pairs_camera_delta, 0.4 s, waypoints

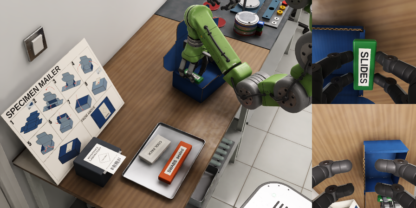R 257 -388 1613, -16 81 56, 74 47 -47, 28, tips 18 -22 131, 18 22 131, -18 22 131, -18 -22 131. L 137 -111 1500, -1 70 72, -67 53 -52, 27, tips 19 22 146, 18 -21 146, -18 -21 146, -18 21 146. Base. Camera 1129, 0 -69 -72

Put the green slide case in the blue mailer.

R: position x=+0 y=+0 z=+1 rotation rx=-0.1 ry=-0.3 rz=-0.1 thumb thumb_x=+0 thumb_y=+0 thumb_z=+0 index index_x=+0 index_y=+0 index_z=+0 middle middle_x=+0 middle_y=+1 middle_z=+0 ring ring_x=+0 ring_y=+0 ring_z=+0 | L: position x=+37 y=-26 z=+61 rotation rx=+0.4 ry=+0.3 rz=-0.4 grip=-15 thumb thumb_x=+0 thumb_y=-10 thumb_z=-4 index index_x=+0 index_y=+16 index_z=-6 middle middle_x=+0 middle_y=+17 middle_z=-6 ring ring_x=+0 ring_y=-17 ring_z=-6 | base forward=+0 left=+0 turn_left=+0.0
